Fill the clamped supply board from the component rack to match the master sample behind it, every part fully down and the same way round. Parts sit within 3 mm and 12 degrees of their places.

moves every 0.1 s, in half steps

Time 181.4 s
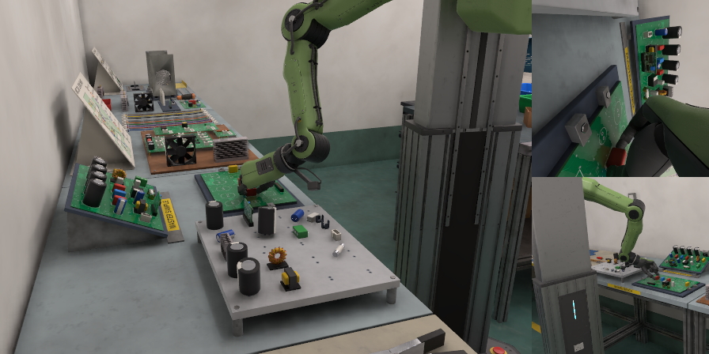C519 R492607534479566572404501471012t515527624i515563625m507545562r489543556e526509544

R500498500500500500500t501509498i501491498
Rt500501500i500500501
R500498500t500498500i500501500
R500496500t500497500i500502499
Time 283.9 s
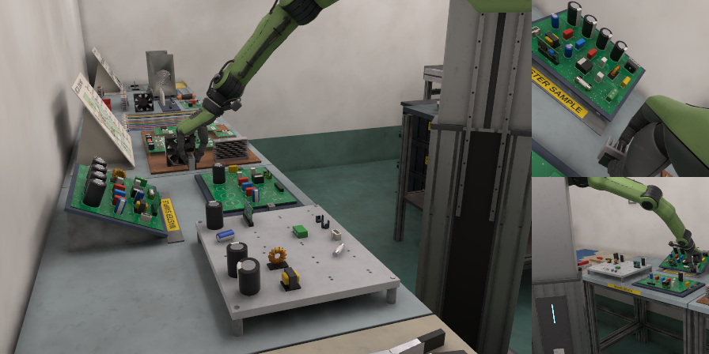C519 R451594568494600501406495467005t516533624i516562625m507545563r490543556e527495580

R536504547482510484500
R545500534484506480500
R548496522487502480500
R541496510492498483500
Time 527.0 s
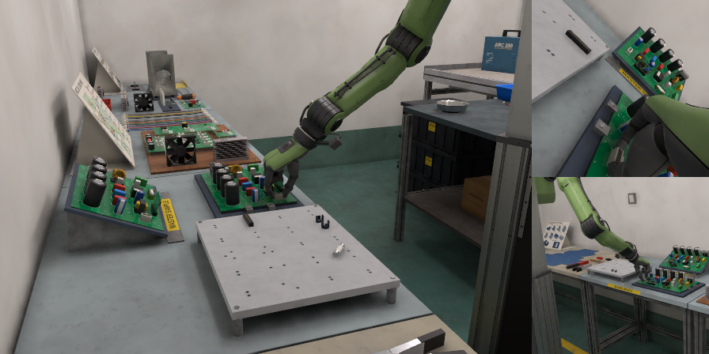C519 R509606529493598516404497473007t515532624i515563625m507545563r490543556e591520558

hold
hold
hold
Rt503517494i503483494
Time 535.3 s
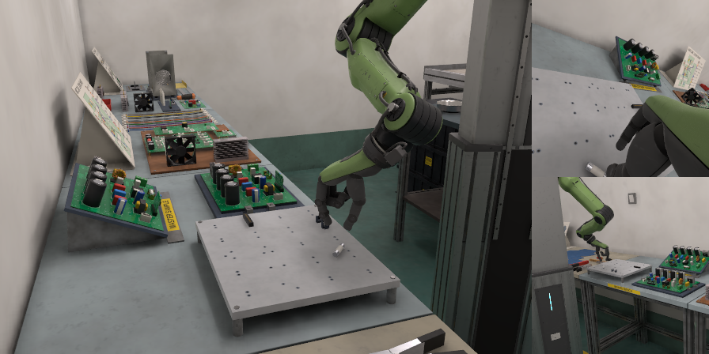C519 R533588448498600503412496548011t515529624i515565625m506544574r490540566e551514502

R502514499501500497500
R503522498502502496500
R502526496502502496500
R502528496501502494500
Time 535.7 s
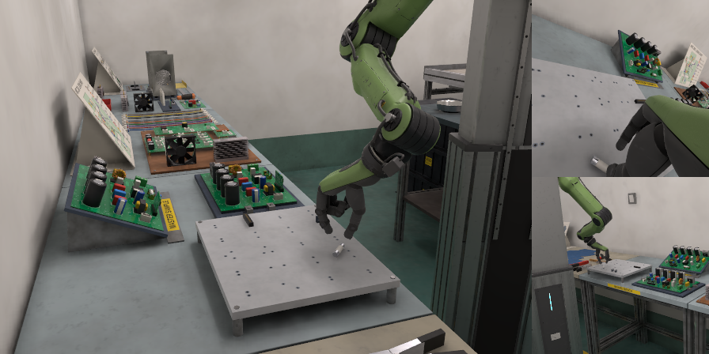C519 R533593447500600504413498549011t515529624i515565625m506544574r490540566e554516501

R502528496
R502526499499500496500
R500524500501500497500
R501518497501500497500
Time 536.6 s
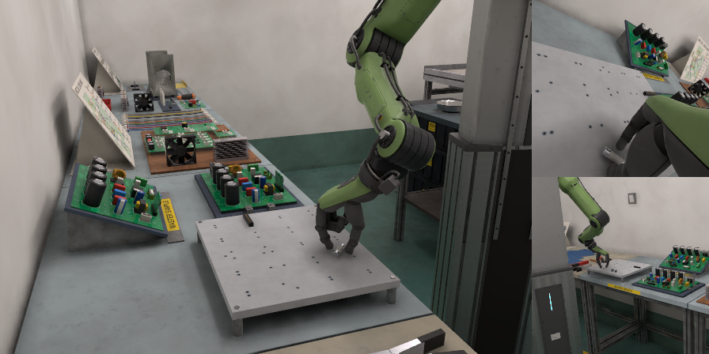C519 R534600446504600504413501549011t515529624i515565625m506544574r490540566e556519498

hold
R502502499502500499500
hold
R500502500
R498502501
R500504500
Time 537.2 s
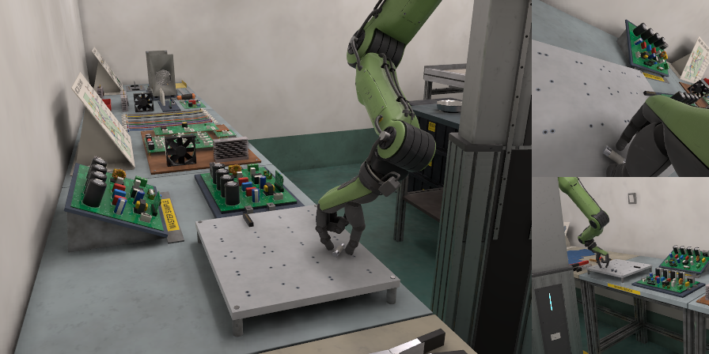C519 R534600446504600505413501549011t515528625i515565625m506544574r490540566e557520498

R500500500
hold
hold
hold
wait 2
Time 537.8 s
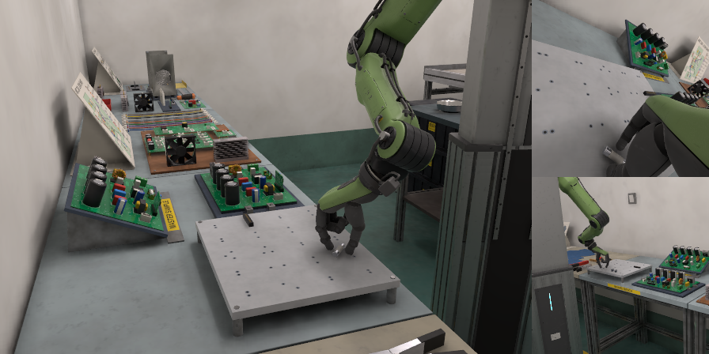C519 R534600446504600505413501549011t515528625i515565625m506544574r490540566e557520498

Rt500506500i500496500
R499500498
R499502498t500506500i500495500
R499504498502500499500t500505500i500495500
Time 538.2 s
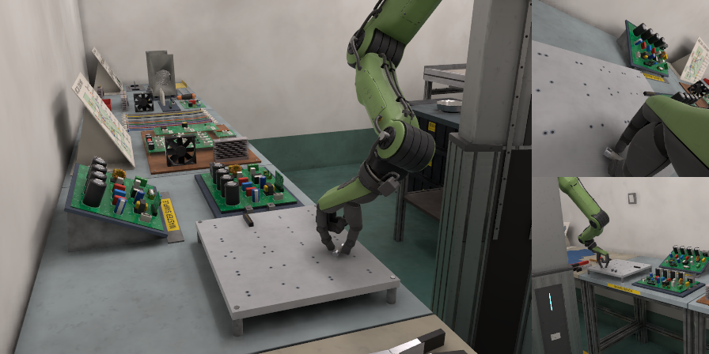C519 R533600446504600505413501549004t515534625i515562626m506544574r490540566e557520498

Rt500505500i500495500
Rt500505500i501494500
Rt500505500i501493500
Rt500501499i500496499
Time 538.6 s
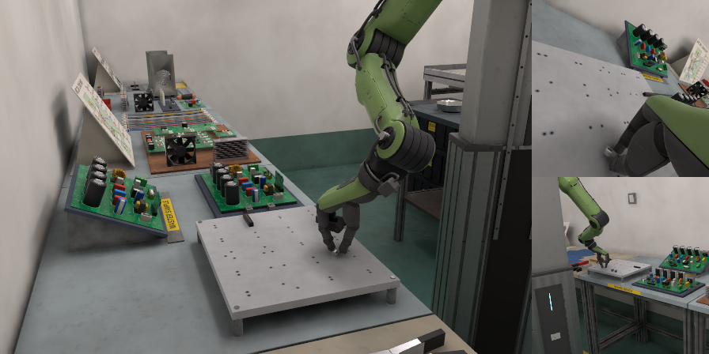C519 R533600446504600506413501549000t515538625i515559627m506544574r490540566e557520497

Rt500506498i501493497m500500499r500500499
Rt501510496i502488495m500500497r500500497
R503504498t501511496
Rm500500497r500500497
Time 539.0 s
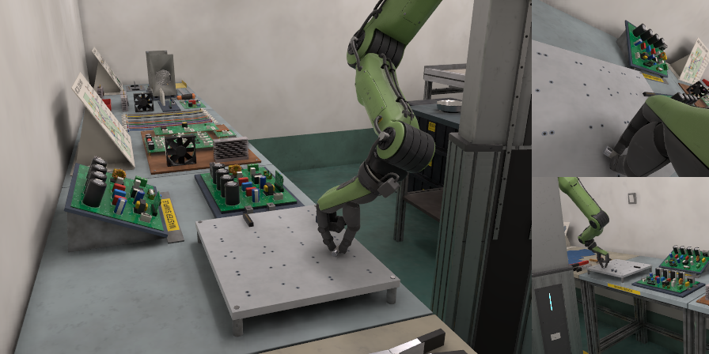C519 R533600446504600506413501549000t515539624i516558626m506544571r490540563e557520497

Rm500500497r500500497
Rm500500497r500500497
Rm500500497r500500497
hold
Rm500500497r500501497
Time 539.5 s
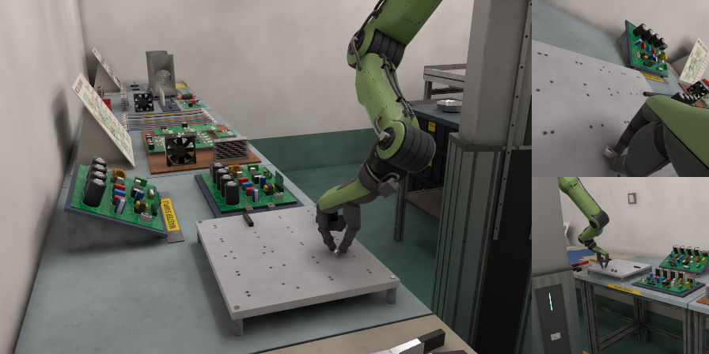C519 R533600446504600506413501549000t515539624i516558626m507544568r490540559e557520497

hold
hold
R502502499t502510497m500500497r500501499
R502500499498500501500
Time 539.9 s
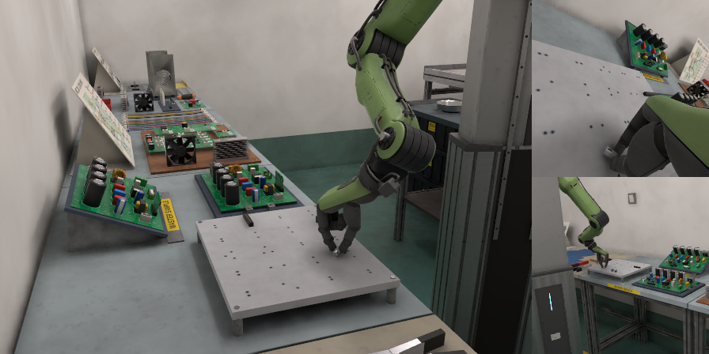C519 R533600446504600506413501549000t515539624i516558626m507544564r490542557e557520497

R502498499
R502494499498500501500m500501499r499501499
R503492501498500501500
R501492502497500502500
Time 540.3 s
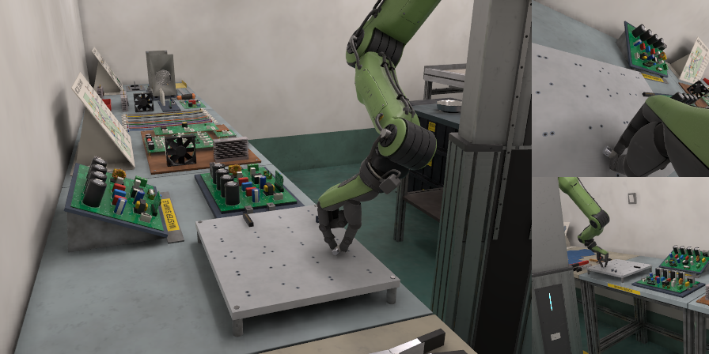C519 R534599446504600505413501549000t515539624i516558626m507545563r489543556e556519498

R500492500
R500492500498500501500
hold
hold
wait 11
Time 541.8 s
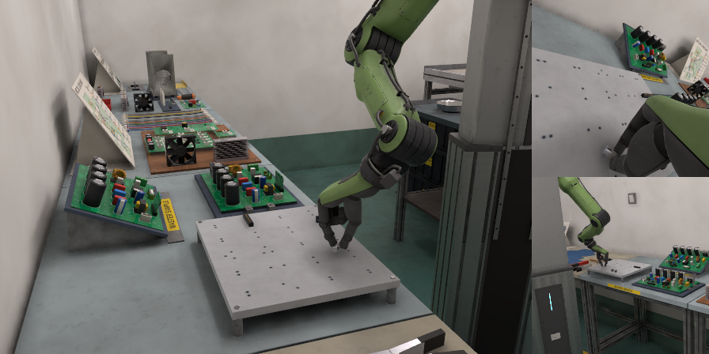C519 R534598446503600503413501549000t515539624i516558626m507545563r489543556e556519499

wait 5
R502490499498500501500
R499482498497498502500
R485476496495490503500
R469476494496480505500
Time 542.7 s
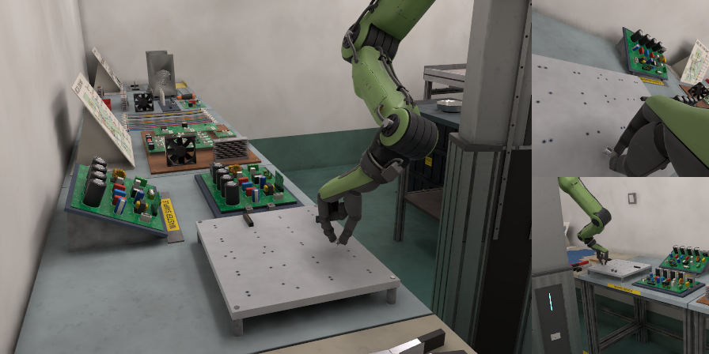C519 R532595445501600501412500547000t515539624i516558626m507545563r489543556e554516501

R457482490496472505500
R452490486497468502500
R451496485498466501500
R451500485498466501500
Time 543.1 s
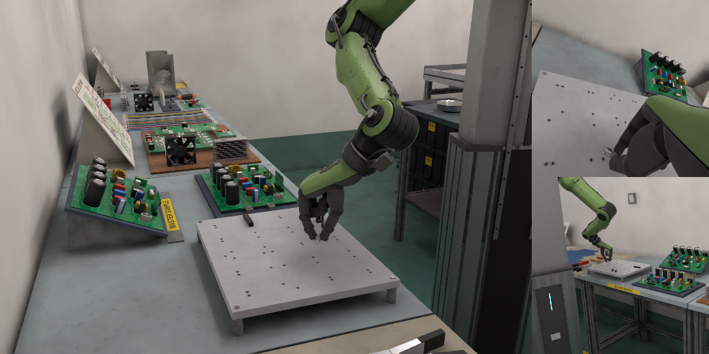C519 R523592443499600499403499526000t515539624i516558626m507545563r489543556e546509502

R452500486498466501500
R456500488500466500500
R459500489500466500500
R460502491500468500500
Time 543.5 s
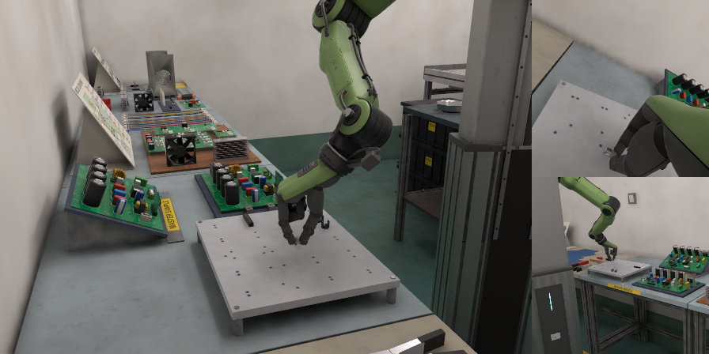C519 R514593440499600499400499502000t515539624i516558626m507545563r489543556e539503502

R462502494500468500500
R465500494502468499500
R465500494503470501500
R466500496503470501500
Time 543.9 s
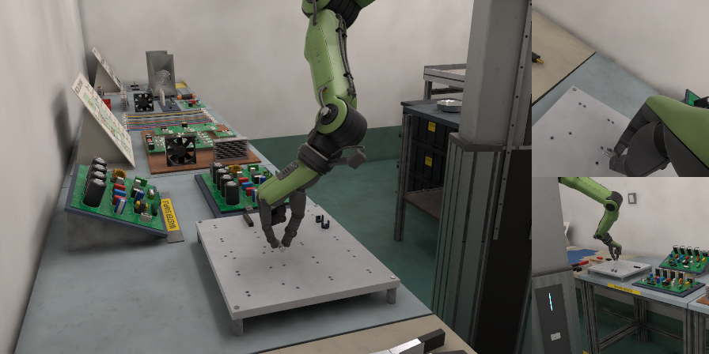C519 R506593439499600500402499479000t515539624i516558626m507545563r489543556e534497501

R467500498502470499500
R468498499502470499500
R469498501502470499500
R471496500502470499500
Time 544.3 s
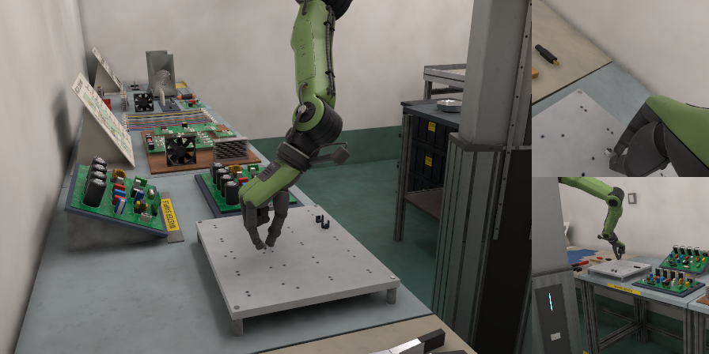C519 R500593439500600501409500458000t515539624i516558626m507545563r489543556e530492500

R474496501502472499500
R474494501502472499500
R474492501502470499500
R475492502502470499500
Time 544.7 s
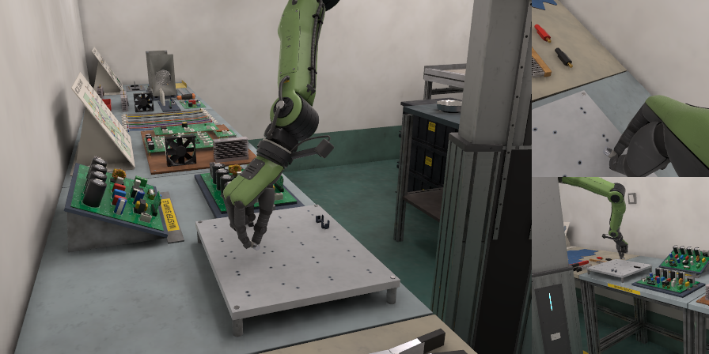C519 R494592439500600503420502440000t515539624i516558626m507545563r489543556e527486498

R478492503502472499500
R479490504502472499500
R479488504502470499500
R482488505502470499500
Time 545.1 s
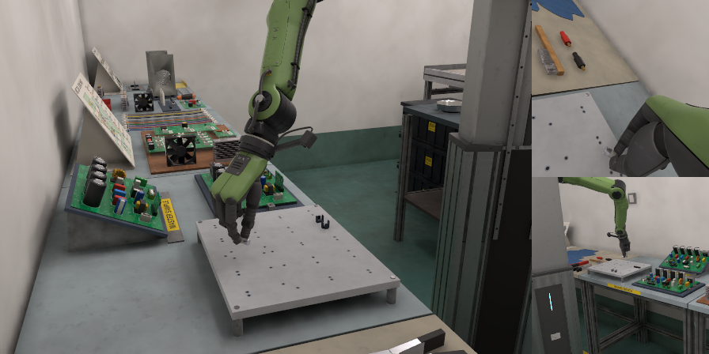C519 R490590440501600505435504424000t515539624i516558626m507545563r489543556e524482496

R483488507502472499500
R481486508502474499500
R483486507501476497500
R487488506501480497500
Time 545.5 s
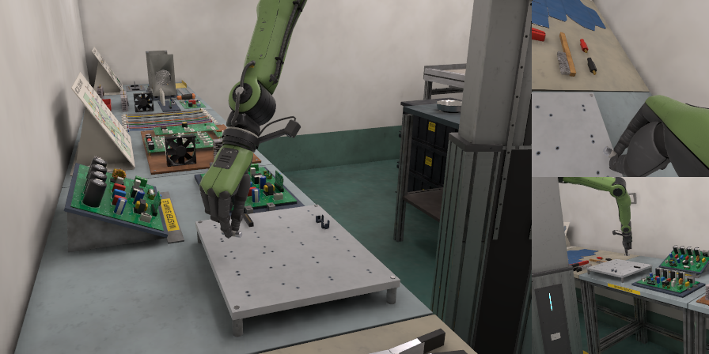C519 R486588441501600506451506413000t515539624i516558626m507545563r489543556e522479494

R489490505500486500500
R492494503500492500500
R497496502
hold
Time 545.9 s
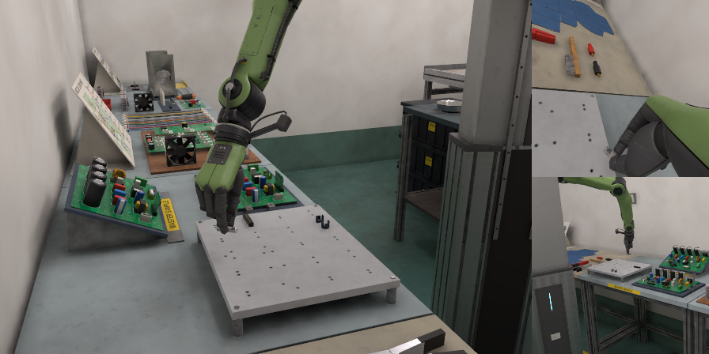C519 R484586442501600506457506410000t515539624i516558626m507545563r489543556e521478493

R500500500500500500500
hold
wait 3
B500500498
B500500490
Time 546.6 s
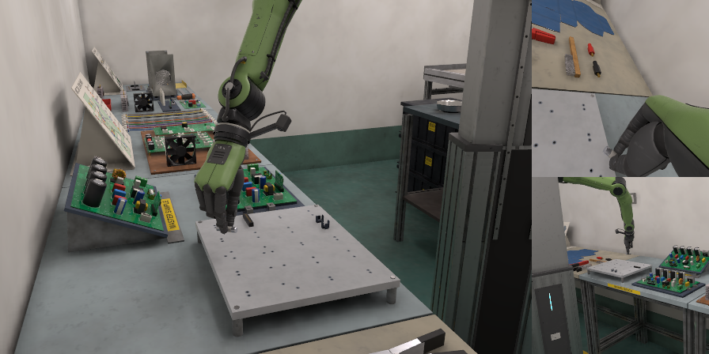C519 R484586442501600506457506410000t515539624i516558626m507545563r489543556e521478493

B500500478
R499500503 B500500466
B500500456
R501500504 B500500447
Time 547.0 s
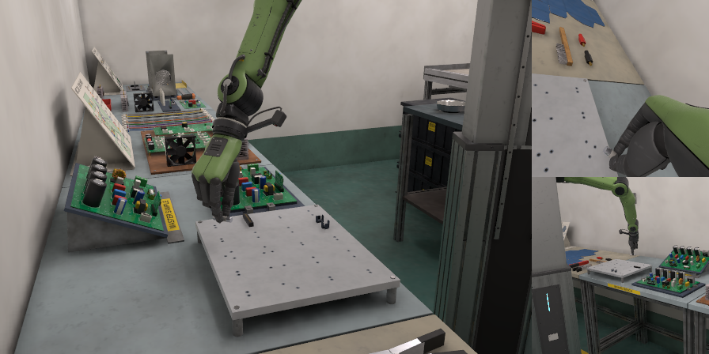C519 R481586456502600506449506414000t515539624i516558626m507545563r489543556e523478504

B500500438
B500500430
R499498501 B500500425
B500500421
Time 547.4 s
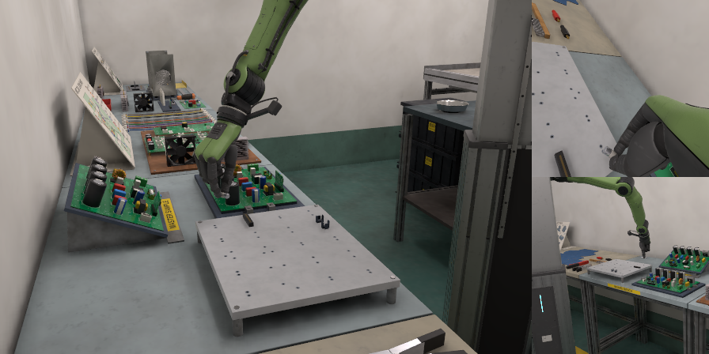C519 R478586488503600505434506425000t515539624i516558626m507545563r489543556e528478526

B500500418
R502500501 B500500417
B500500418
B500500421
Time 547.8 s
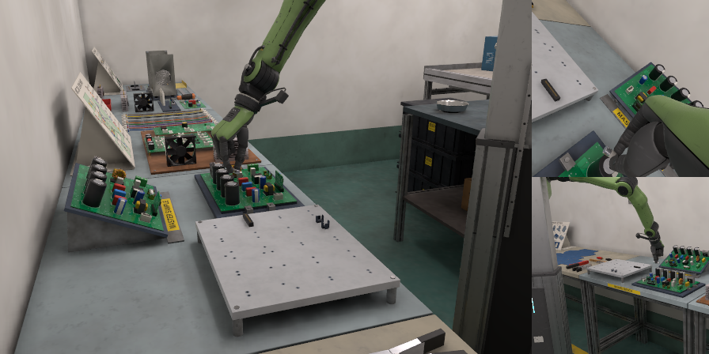C519 R484586527504600504418506443000t515539624i516557626m507545563r489543556e541478552

B500500425
B500500431
B500500438
R501498496 B500500446
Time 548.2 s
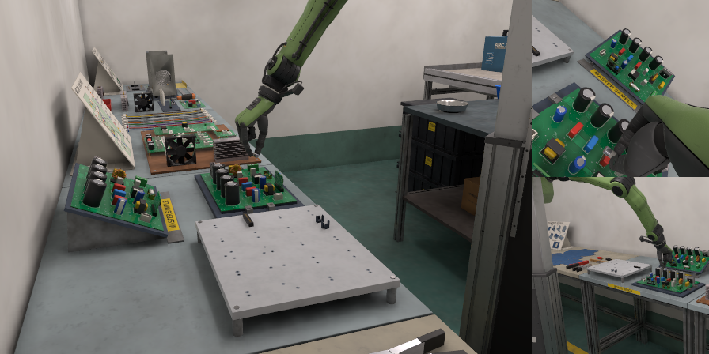C519 R496586559505600503408506461000t515539624i516557626m507545563r489543556e557478571

B500500456
B500500467
R498500498 B500500479
B500500490
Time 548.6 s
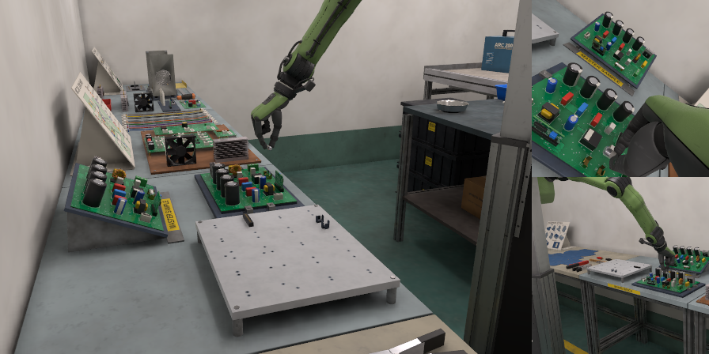C519 R504586573505600503405506471000t515539624i516557626m507545563r489543556e566478579

R499498496
hold
hold
hold
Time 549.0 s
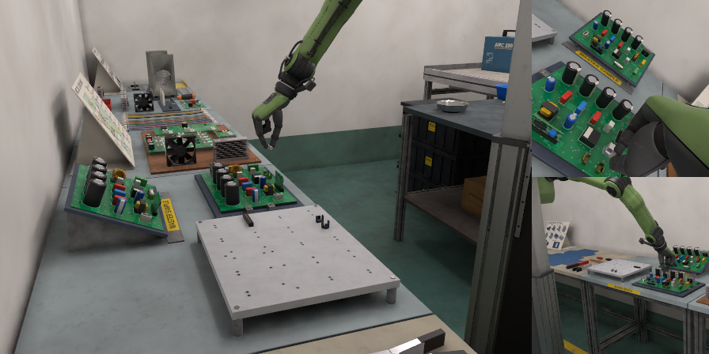C519 R504586573505600503404506471000t515539624i516557626m507545563r489543556e567478580

R500510498501500504500
R501522496501502508500
R501532496500502512500
R499536496502502512500
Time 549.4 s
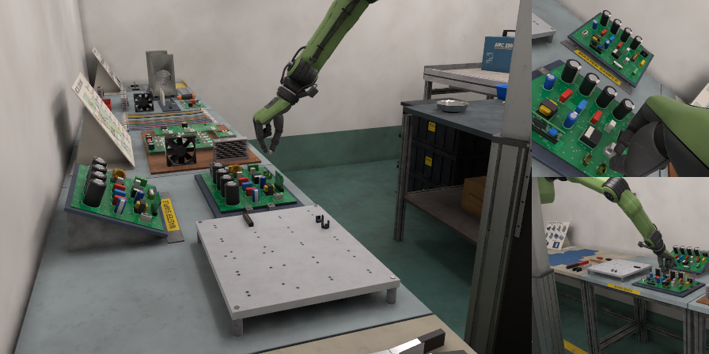C519 R504590573500600503404501472000t515539624i516557626m507545563r489543556e571484579

R499542496502502512500
R499544496502502510500
R499540496501502508500
R499532494501502506500
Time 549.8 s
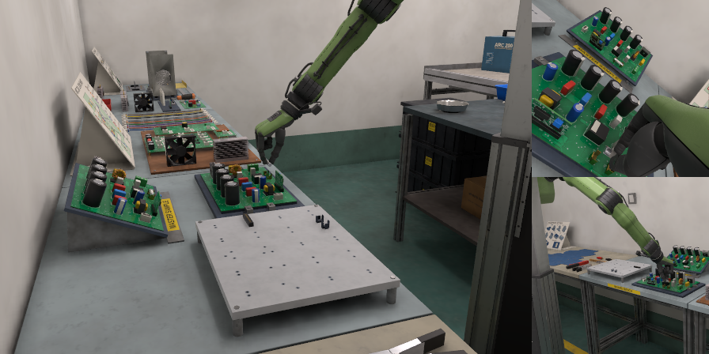C519 R503598572493600505404494474000t515539624i516557625m507545563r489543556e576496574

R500524498499502504500
R500518500499502504500
R500510500
hold
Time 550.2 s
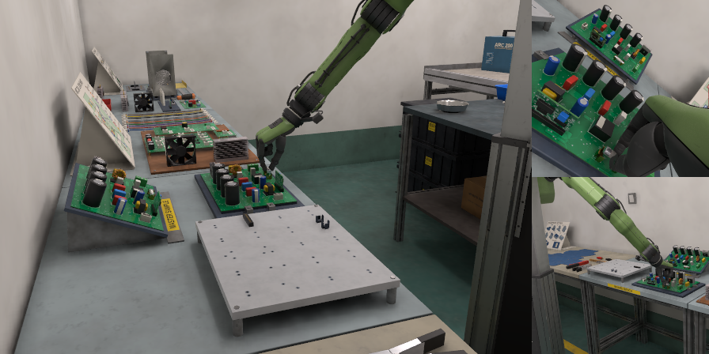C519 R503602571490599504404492475000t515539624i516557625m507545563r489543556e577501571

hold
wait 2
R498500500
R498502500
R500504500500498502500
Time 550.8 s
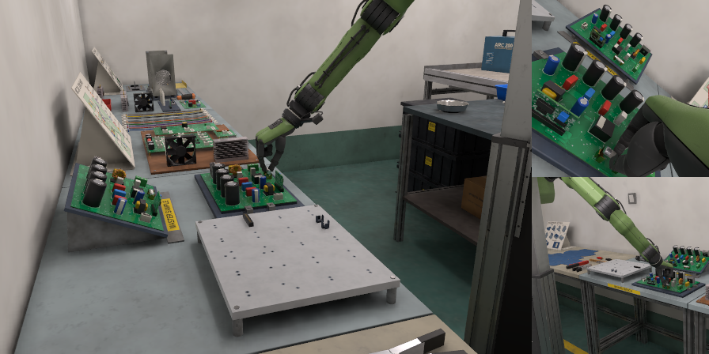C519 R503603571490599505404491475000t515539624i516557625m507545563r489543556e577501571

hold
R500502500
R498504498
hold
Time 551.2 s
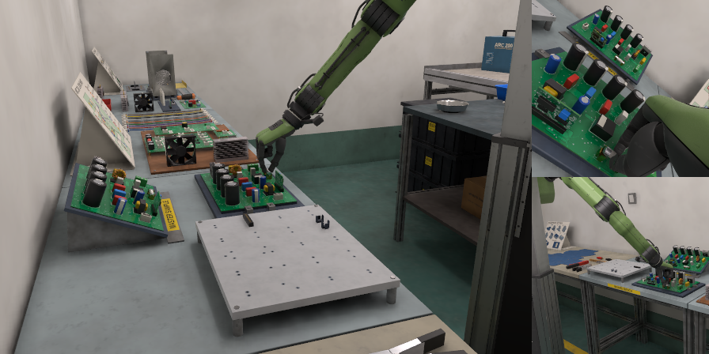C519 R503604571489599504404491474000t515539624i516557625m507545563r489543556e577503570

R500504498
R500504498500500500500
R500506498
R500500500
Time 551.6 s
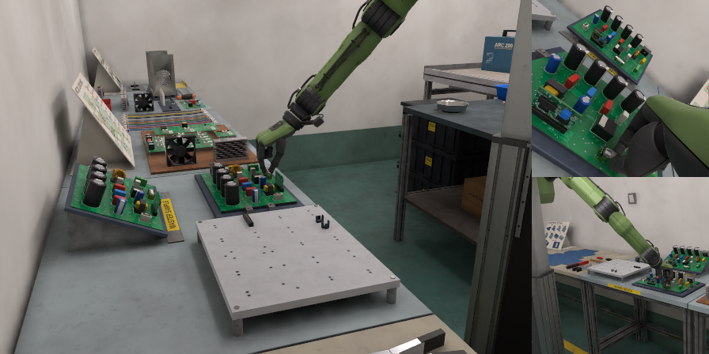C519 R503604571489599505404490474000t515539624i516557625m507545563r489543556e577503569

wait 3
Ri502491497
hold
Rt502514495i502488496
R500502500t502518493i502485494
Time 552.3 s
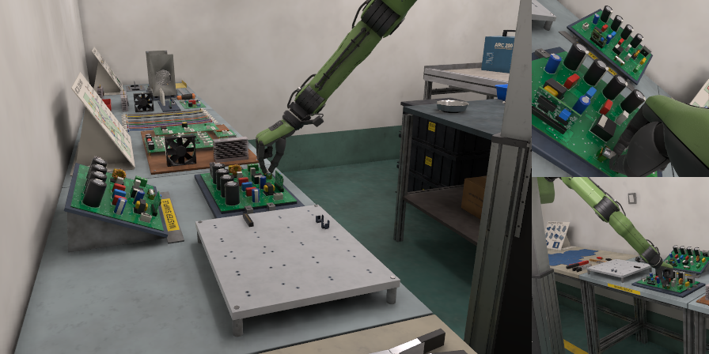C519 R503604571489599504404490474000t515539624i516557625m507545563r489543556e577503570

R500504500i502484494
R502506500t503518493
R502508500500500500500
R502510500
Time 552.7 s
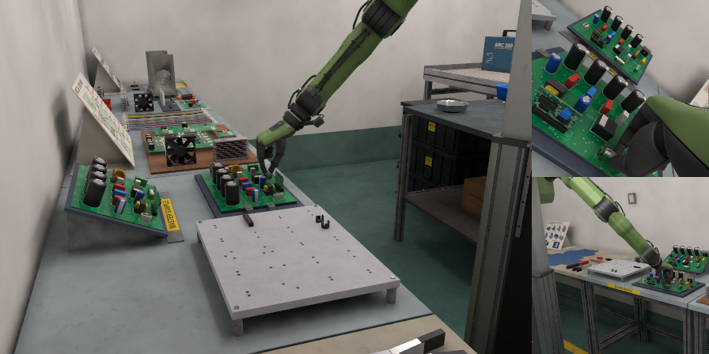C519 R503604571488599504404490474000t515540624i516557625m507545563r489543556e577504569

R502512500500500502500
R502512500
R502512500
R502514500
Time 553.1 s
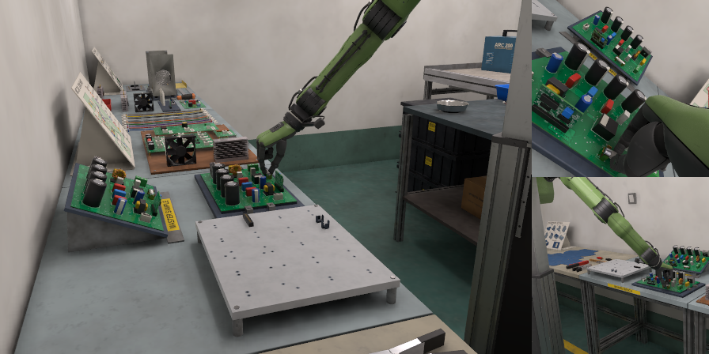C519 R503605571487599504404489474000t515540624i516557626m507545563r489543556e577505568

R502516502
Rt502516494i503482493
R496504501
hold
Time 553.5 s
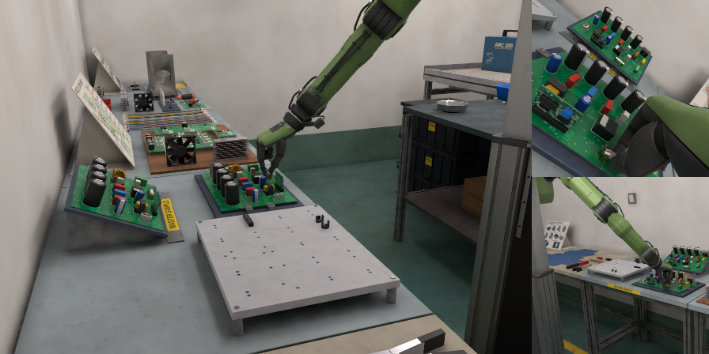C519 R503604571487599504404489474000t515539624i516556625m507545563r489543556e577505568

hold
Ri503485494
hold
hold
R500504502
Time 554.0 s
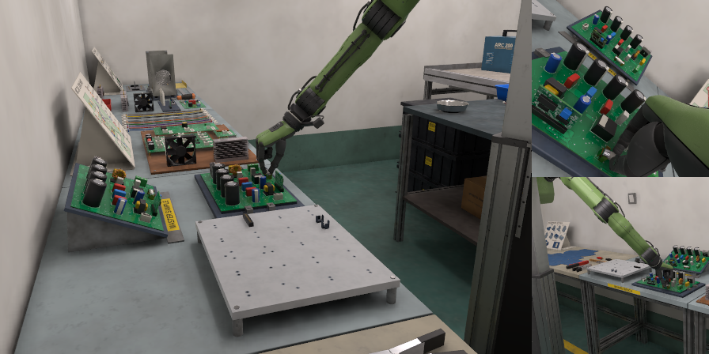C519 R503605571487599504404489474000t515538624i517556625m507545563r489543556e577505568

R500502500
R498500500
R498498500
R500498498500500500500t501515494i501488495
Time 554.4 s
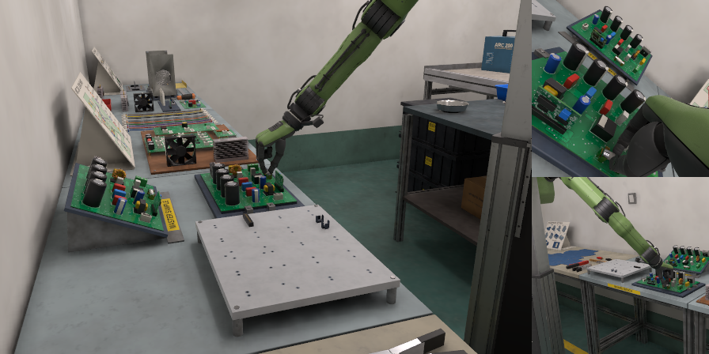C519 R503604571488599504404490474000t515539624i517555625m507545563r489543556e577504569

R501498496t501510497i500494498m500499501r500500501
Rt501508497i500495498m500499503r501499502
Rr501499503
Rr500500502
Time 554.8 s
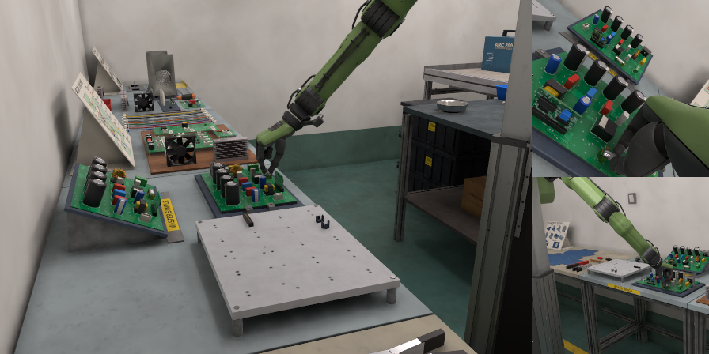C519 R503604571488599504404490474000t515538624i516556625m507544565r490542558e577503569

hold
Rr500500499
R500500498500500500500
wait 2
R502500498
hold
R502502498
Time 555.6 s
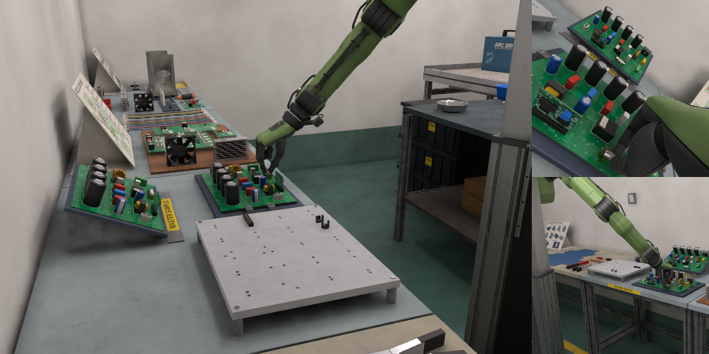C519 R503604571489599504404490474000t514539624i516556625m507544565r490542558e577503569

Rt502508498
R503502496r500500501
Rm500500501
Rr500500502
Rt503507498m500500502
hold
Rr500499501
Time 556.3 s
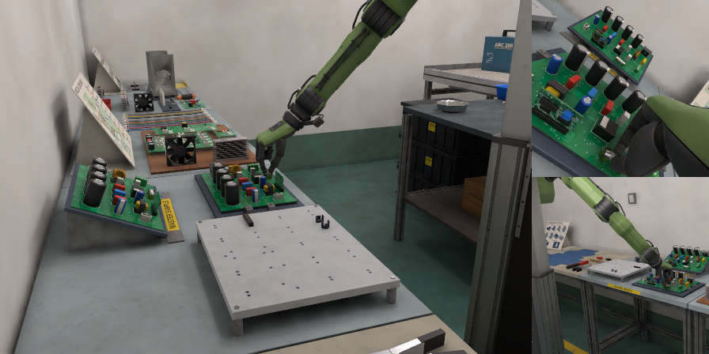C519 R503604571489599504404490474000t514539624i516556625m507544568r490542560e577503569

R500500498m500499501
R500498498500500498500
R500496498
hold
Rr500500501
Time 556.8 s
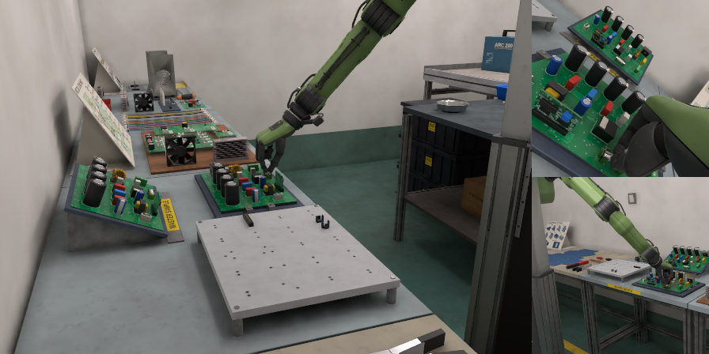C519 R503604570489599504404491474000t515541624i516554624m507543568r490541560e577503570

R500500498t501504499i501496499
Rt500504499
hold
R500500500
R500498500t501500499i500500499m499500502r500500501
R500496500t500493500i499506500m499500504r500500503
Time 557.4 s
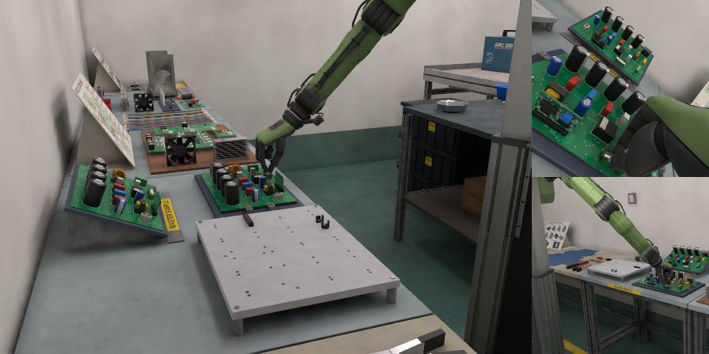C519 R503603570489599504404491474000t515541623i517554624m506543569r490541562e577502570

R500490502502500498500t500488501i498510501m500500505r500499504
R499484506i498510501r500499504
R496480512500500498500i499506501m500500502
R496480514500500498500r500500501
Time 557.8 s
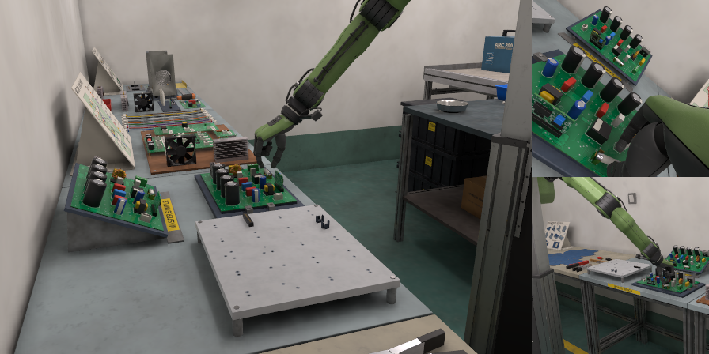C519 R502600572491599505404493474009t515530625i515564625m506543574r490540566e576499572

R496484514
R496490514
R497494508
hold
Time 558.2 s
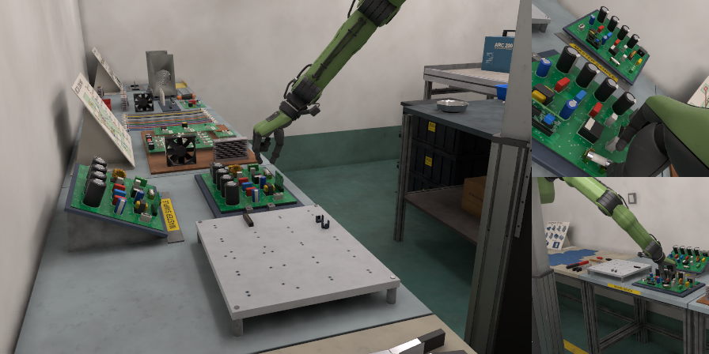C519 R502598574491599505404493473009t515530625i515564625m506543574r490540566e575497574

hold
hold
R503506496504500501500
R505512491510500499500
R504516486512500500500
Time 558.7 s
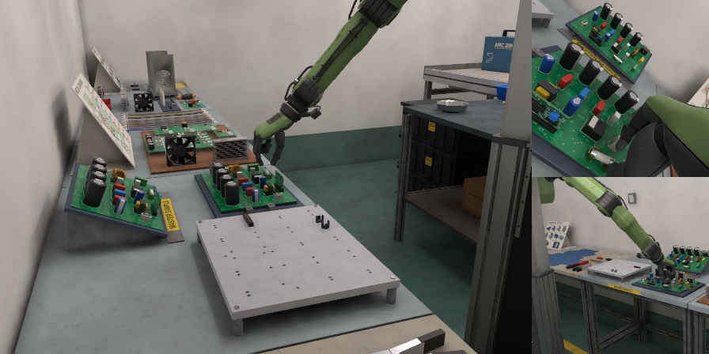C519 R502600573492599510404495473009t515530625i515564625m506543574r490540566e576497573

R504516486512500500500
R504516488510500499500
R505516493508500499500
R503512496506500501500
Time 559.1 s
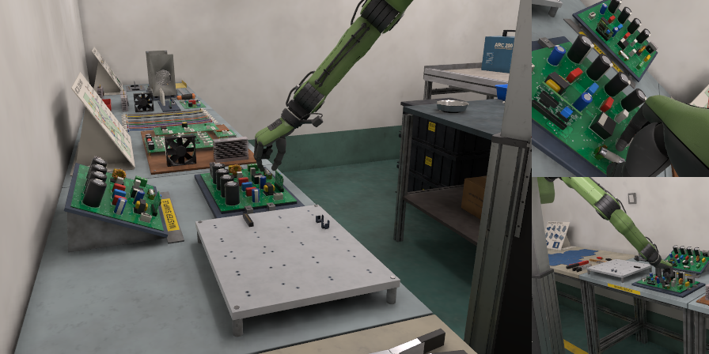C519 R503603572492598516404496473009t515530625i515564625m506543574r490540566e577501572

R500510498
hold
R500502500
hold
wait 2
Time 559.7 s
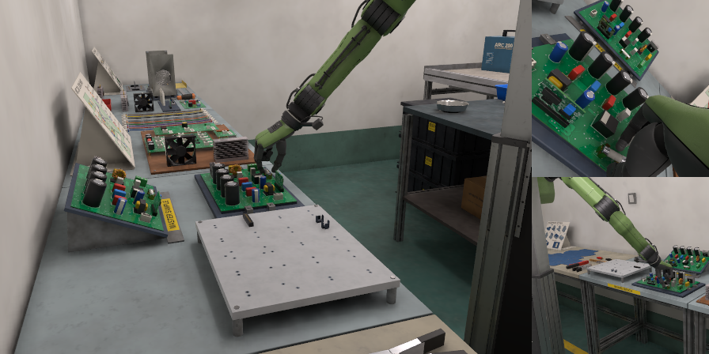C519 R503604572491598517404496473009t515530625i515564625m506543574r490540566e577502570

R500502498t500506500i501495500
R500504498
Rt500506500i500495500
Rt500505500i499500500
